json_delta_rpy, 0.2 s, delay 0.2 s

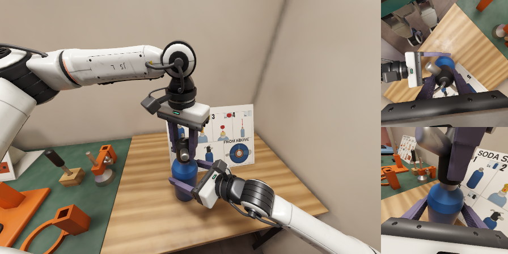R 416 133 128, 35 83 -44, 92 -39 0, 93. L 412 121 242, 0 0 -100, 23 97 0, 49. Base. Camera 154 24 542, 77 23 -60, 28 -96 0

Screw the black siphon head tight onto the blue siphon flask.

{"right": {"grip": 0.65}, "left": {"grip": 0.61}}
